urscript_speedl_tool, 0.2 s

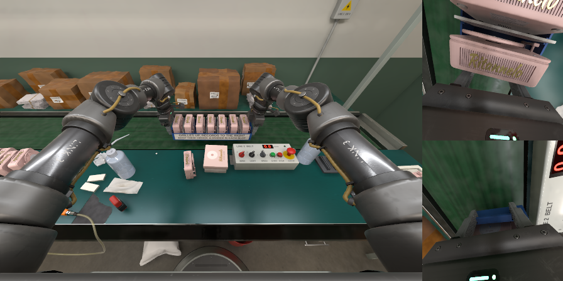R 228 520 604, -6 99 12, 0 12 -99, 69. L -220 519 604, 5 99 12, 0 12 -99, 69. Base. Head 0 46. Camera 609, 0 72 70, 100 0 0

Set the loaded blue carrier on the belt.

speedl(in_tool([0.008, 0.017, 0.123, 0.00, 0.00, 0.00]), a=5) # right
rq_move(117) # right
speedl(in_tool([-0.006, 0.015, 0.125, 0.00, 0.00, 0.00]), a=5) # left
rq_move(117) # left
set_base([0.000, 0.000, 0.00])
set_head([0.00, 0.00])
